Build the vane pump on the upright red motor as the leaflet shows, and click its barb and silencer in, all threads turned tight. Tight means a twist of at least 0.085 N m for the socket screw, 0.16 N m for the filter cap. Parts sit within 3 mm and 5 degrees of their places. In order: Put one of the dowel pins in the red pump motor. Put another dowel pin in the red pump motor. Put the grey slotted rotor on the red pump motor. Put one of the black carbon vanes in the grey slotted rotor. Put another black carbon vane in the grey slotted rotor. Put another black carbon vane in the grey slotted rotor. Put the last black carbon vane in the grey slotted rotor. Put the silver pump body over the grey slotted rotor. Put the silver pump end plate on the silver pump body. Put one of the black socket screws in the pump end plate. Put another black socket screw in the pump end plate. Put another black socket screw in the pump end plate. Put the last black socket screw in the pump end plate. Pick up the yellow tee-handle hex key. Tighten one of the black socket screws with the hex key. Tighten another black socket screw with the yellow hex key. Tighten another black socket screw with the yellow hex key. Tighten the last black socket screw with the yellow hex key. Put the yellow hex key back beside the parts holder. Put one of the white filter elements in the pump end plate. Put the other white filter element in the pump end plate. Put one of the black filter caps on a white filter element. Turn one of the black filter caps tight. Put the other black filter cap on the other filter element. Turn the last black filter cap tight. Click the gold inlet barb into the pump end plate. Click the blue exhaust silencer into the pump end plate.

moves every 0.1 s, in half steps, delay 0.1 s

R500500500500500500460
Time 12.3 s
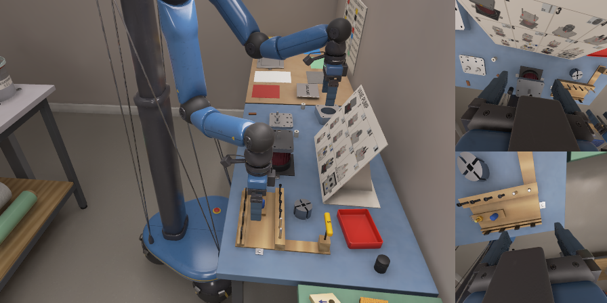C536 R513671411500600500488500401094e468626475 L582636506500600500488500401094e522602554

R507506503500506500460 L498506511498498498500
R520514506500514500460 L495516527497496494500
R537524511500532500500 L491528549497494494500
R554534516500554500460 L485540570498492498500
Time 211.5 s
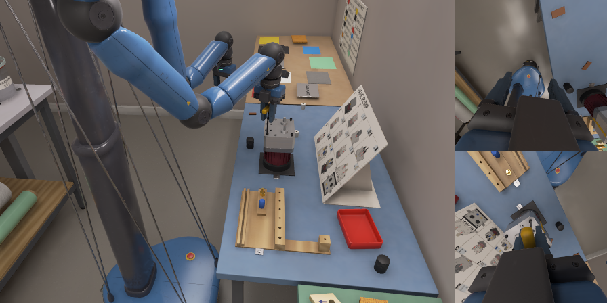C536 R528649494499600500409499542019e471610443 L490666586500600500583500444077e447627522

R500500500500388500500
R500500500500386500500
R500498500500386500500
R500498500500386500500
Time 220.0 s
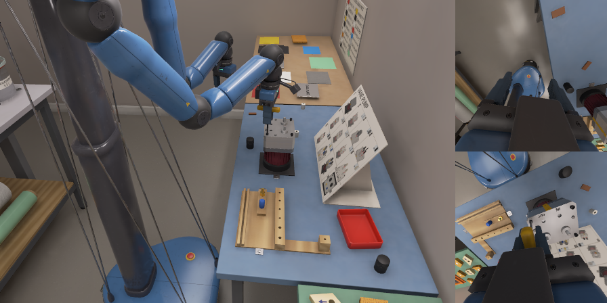C536 R529650494500600501541499591019e470611443 L490666586500600500583500444077e447627522

R498500500500612500500
R498500500500614500500
R498500500500614500500
R498500500500612500500
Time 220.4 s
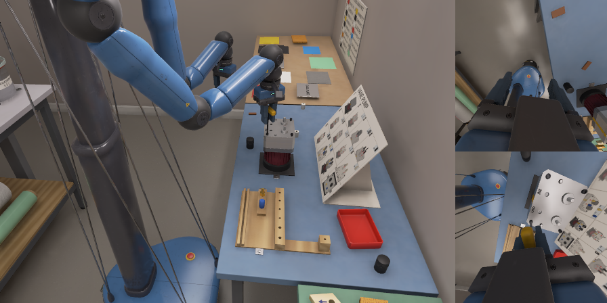C536 R529650494500600501596499527019e470611442 L490666586500600500583500444077e447627522

R498500500500612502500
R498500500500614502500
R498500500500614502500
R498500498500612500500
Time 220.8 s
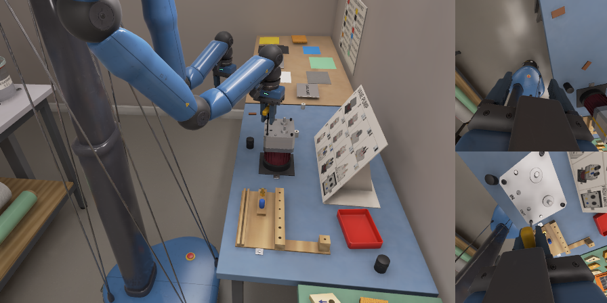C536 R529650494501600500583499444019e470611443 L490666586500600500583500444077e447627522

R498500498500612500500
R498500500500614502500
R498500500500614502500
R498500500500612502500
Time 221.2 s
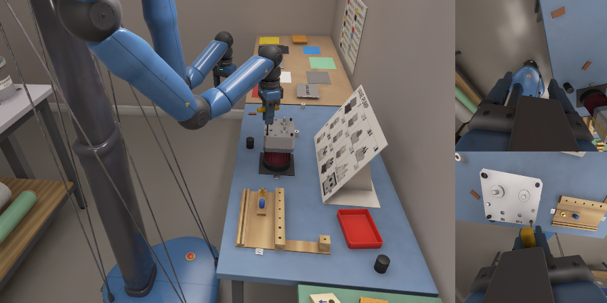C536 R529651494501600500510499401019e470611443 L490666586500600500583500444077e447627522

R498500500500612502500
R498500500500614502500
R498500500500614500500
R498500500500614500500
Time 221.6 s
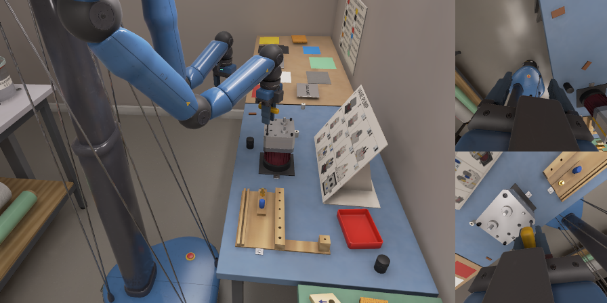C536 R529651494500600499431500428019e470611443 L490666586500600500583500444077e447627522

R498500500500612502500
R498500500500604502500
R498500500500566502500
R498500500500524500500
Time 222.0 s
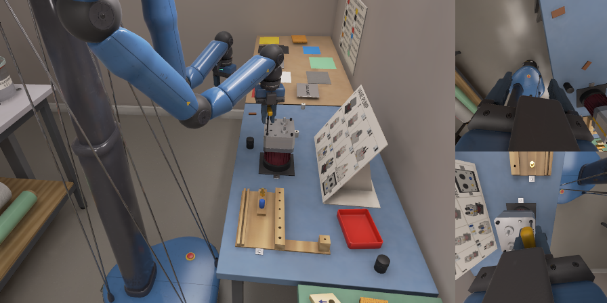C536 R529651494500600499400500503019e470610443 L490666586500600500583500444077e447627522

R498500500500506500500
hold
hold
R498500500500496502500
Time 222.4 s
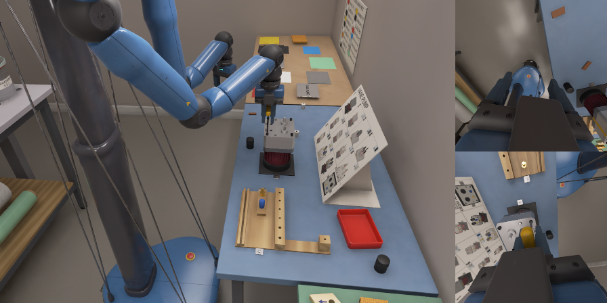C536 R529651494500600499401500513019e470611443 L490666586500600500583500444077e447627522

R498498500500492502500
hold
R498498500500498500500
R498498500500498500500
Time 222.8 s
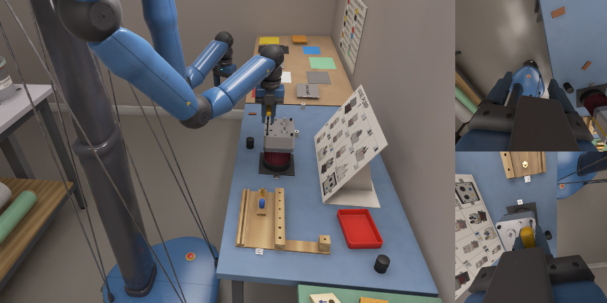C536 R529651494499600499400500509019e470610443 L490666586500600500583500444077e447627522

hold
R498496500500498502500
R500488500500488502500
R500478500500472500500
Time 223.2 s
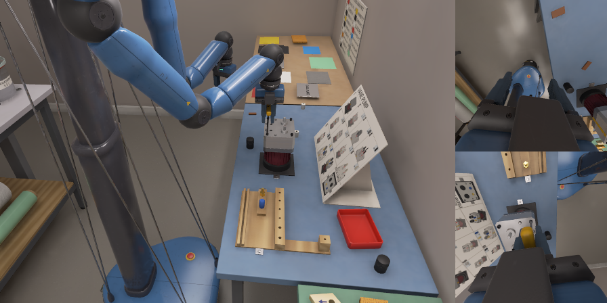C536 R528650494499600499400499507019e470610443 L490666586500600500583500444077e447627522

R502476502500444500500
R507480503500420500500
R508484500500410498500
R510484500500406498500
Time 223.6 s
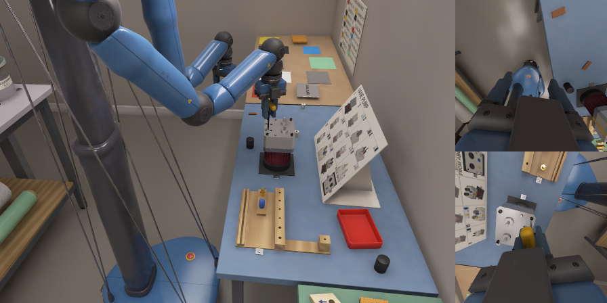C536 R529646495500600499409500460019e472609444 L490666586500600500583500444077e447627522

R511484502500406498500
R511484504500406500500
R509484504502406500500
R509484504502410498500
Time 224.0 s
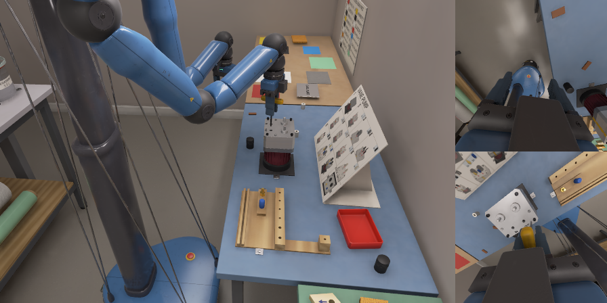C536 R532642495501600500459500409019e473608445 L490666586500600500583500444077e447627522

R507486503500426498500
R504490501500444500500
R502496502500470500500
R502498500500490500500
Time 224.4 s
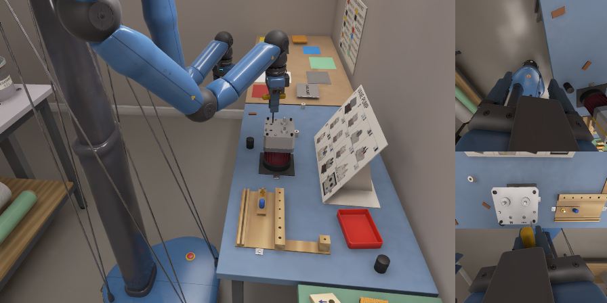C536 R533640496502600501508501400019e474607446 L490666586500600500583500444077e447627522

R500498500
hold
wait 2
B500503499
B500511498
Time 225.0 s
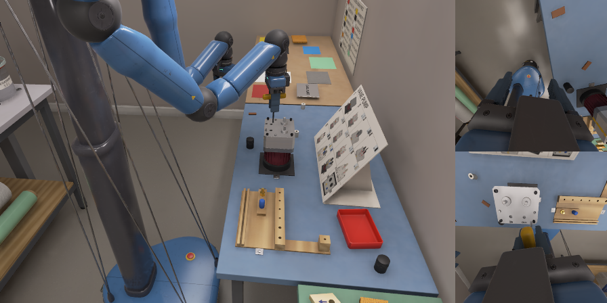C536 R533640496502600501510501401019e475607446 L490666586500600500583500444077e447627522

B499523497
B498532497
B498536497
B499533497
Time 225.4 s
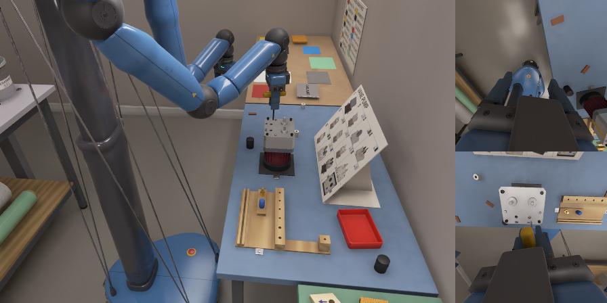C536 R534639502502600502509502400019e475607454 L491665593500600501582501443077e448627530

B499525497
B500512498
hold
hold
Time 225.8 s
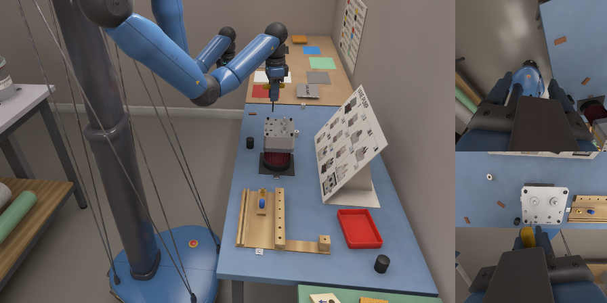C536 R535640517502600500508500400019e476607465 L493667607500600499582500442077e449627542

hold
hold
hold
hold
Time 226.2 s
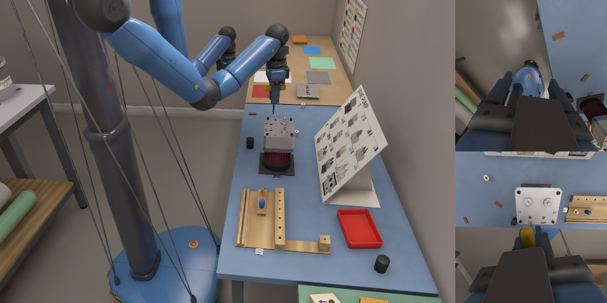C536 R535639512502600502508502400019e476607464 L493665602500600500582500442077e449627540

hold
hold
hold
R501498494500494500500
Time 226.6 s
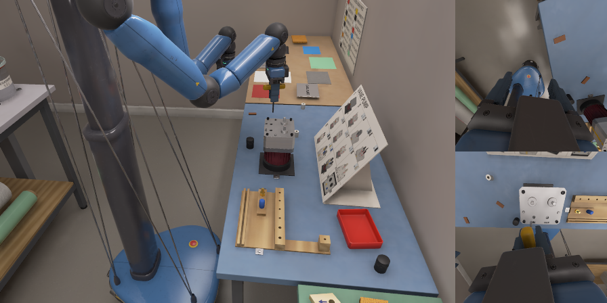C536 R535640515502600501508501400019e476607465 L493666605500600500582500442077e449627541

R507502503500468500500
R514504510500436500500
R519506513500412500500
R523506512500398500500
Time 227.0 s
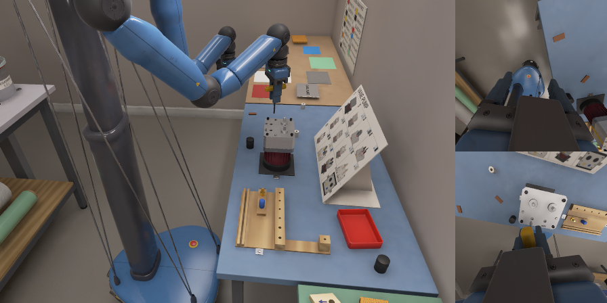C536 R537640514502600502533501406019e477606465 L493666604500600500582500442077e449627541

R524506510500392498500
R523506506500392498500
R523504506500392498500
R524504508500390498500
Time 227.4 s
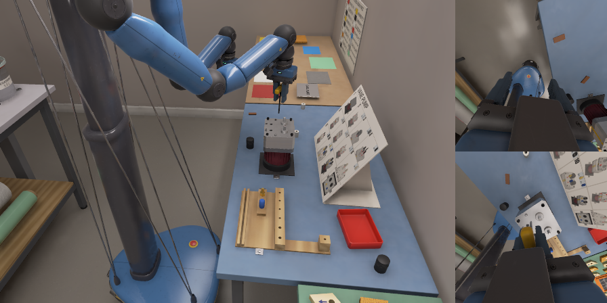C536 R542642517500600502591500459019e481602467 L493666604500600500582500442077e449627541

R524506508500390498500
R523506506500392500500
R525506505500392500500
R527506501500390498500
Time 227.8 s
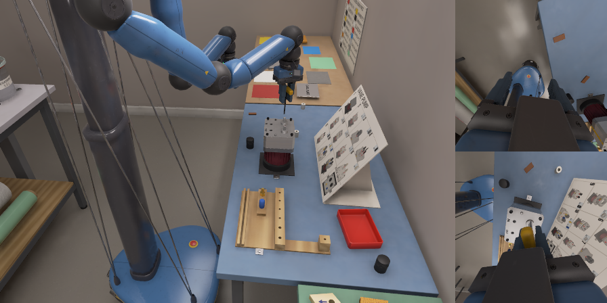C536 R548643518499600502591500541019e485597469 L493666604500600500582500442077e449627541

R524508497502390498500
R521508494502394498500
R513510493500416498500
R506510497500440500500
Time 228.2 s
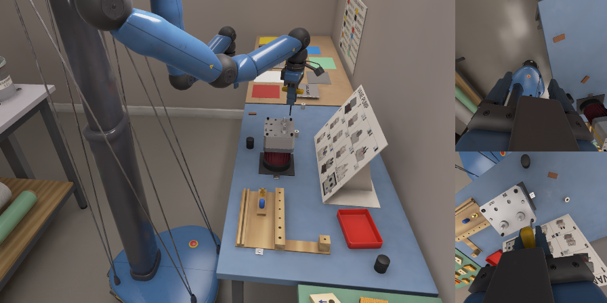C536 R553645518499600501531499595019e489593470 L493666604500600500582500442077e449627541

R500508500500468500500
R500506500
hold
R500500500502500500500
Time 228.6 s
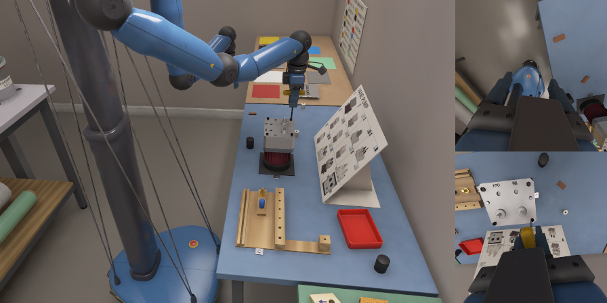C536 R554647518499600501504500600019e490592470 L493666604500600500582500442077e449627541

hold
R500500498500500500500
hold
hold
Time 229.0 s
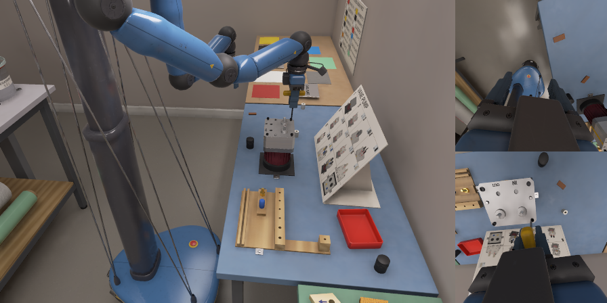C536 R554648517499600501504499600019e490592470 L493666604500600500582500442077e449627541

hold
hold
R498498502
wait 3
R499500504
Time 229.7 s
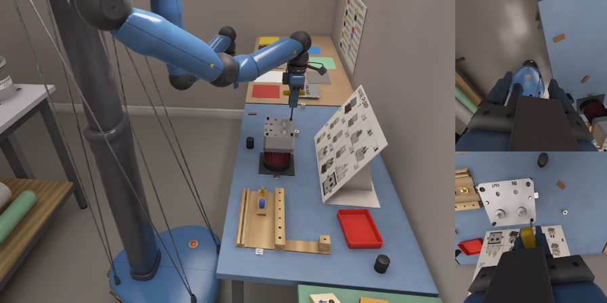C536 R554647518499600501504499600019e490592470 L493666604500600500582500442077e449627541

R499502506
R499502506
hold
hold
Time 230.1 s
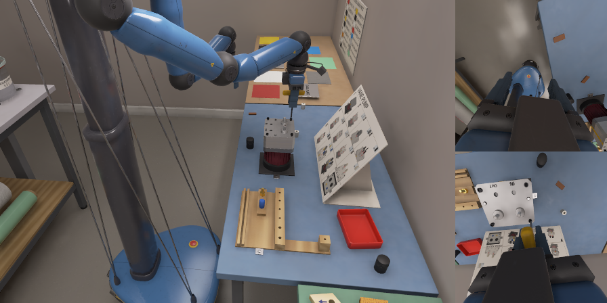C536 R554648519499600501504499600019e490591471 L493666604500600500582500442077e449627541

hold
R500500498498500500500
R500502498
R500506500
R500510500
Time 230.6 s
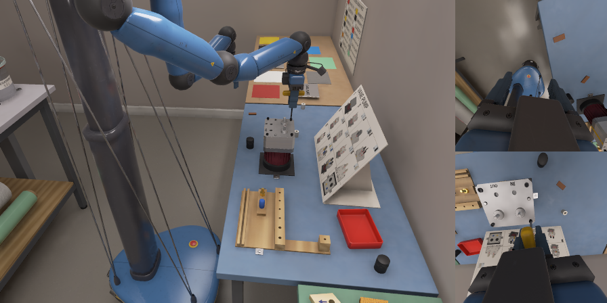C536 R554648519499600500504500600019e490591471 L493666604500600500582500442077e449627541

hold
hold
hold
R500500500500540500500
R500500500500582500500
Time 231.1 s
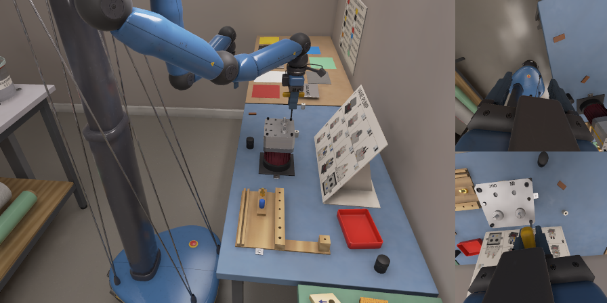C536 R554650519499600500504500600019e490591471 L493666604500600500582500442077e449627541

R500500500502600500500
R500500500502606500500
R500500500500608500500
R498500500500608500500
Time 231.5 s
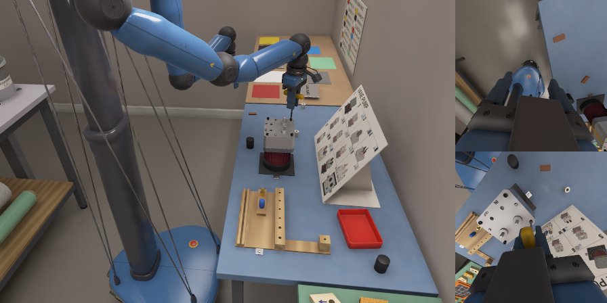C536 R554650518500600501568499573019e490592470 L493666604500600500582500442077e449627541

R498500500500608500500
R500500502500608500500
R500500502500608500500
R500500500500610500500
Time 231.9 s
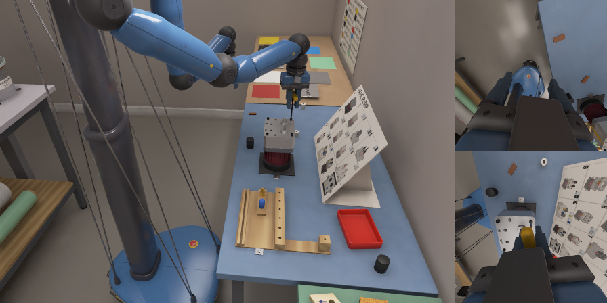C536 R554650519501600501600499498019e489592470 L493666604500600500582500442077e449627541

R500500500500610500500
R500500500500608500500
R500500500500608500500
R498500500500608500500
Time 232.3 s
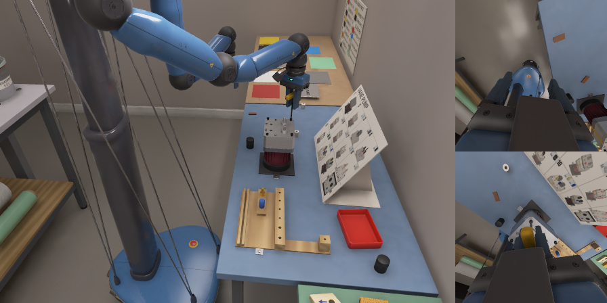C536 R554650519501600500566499424019e489592471 L493666604500600500582500442077e449627541

R498500500500608498500
R498500500500610498500
R500500500502610500500
R500500500502608500500
